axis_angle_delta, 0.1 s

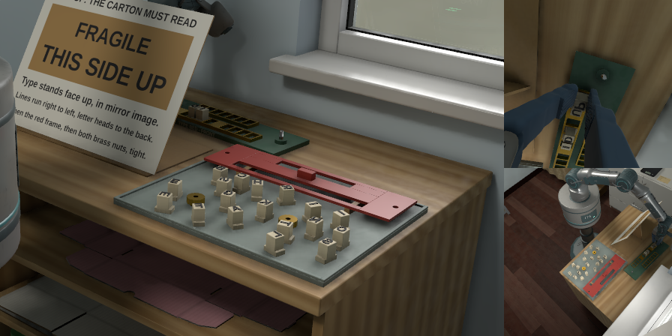R 639 335 51, 1 0 -100, 97 23 1, 19. Base. Camera -241 -1151 576, 56 74 -37, 81 -58 6

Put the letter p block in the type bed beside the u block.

position: 0.0 -0.2 0.0; rotation: -0.23 0.24 0.94 0.1; gripper: 1.4
